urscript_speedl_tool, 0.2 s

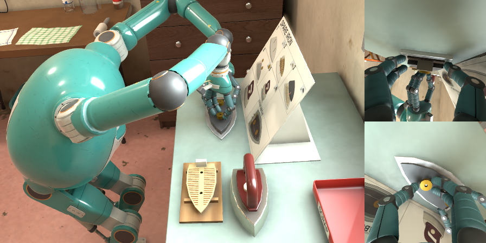R 50 784 1105, 0 100 0, -63 0 78, 25, tips 0 -22 145, 12 20 146, -12 20 147. L 55 807 1212, -13 61 -78, 99 9 -9, 77, tips 0 47 145, 12 -47 147, -12 -46 146. Base. Camera 830, -6 59 81, 100 9 0

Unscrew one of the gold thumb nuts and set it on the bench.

speedl(in_tool([0.000, 0.003, 0.013, -0.01, 0.00, 2.10]), a=5) # right
rq_move(205) # right
set_thumb([0.000, 0.000, 0.000]) # right
set_index([0.000, 0.000, 0.000]) # right
set_middle([0.000, 0.000, 0.000]) # right
speedl(in_tool([0.000, 0.000, 0.000, 0.00, 0.00, 0.00]), a=5) # left
rq_move(130) # left
set_thumb([0.000, 0.000, 0.000]) # left
set_index([0.000, 0.005, 0.000]) # left
set_middle([0.000, 0.000, 0.000]) # left
set_base([0.000, 0.000, 0.00])
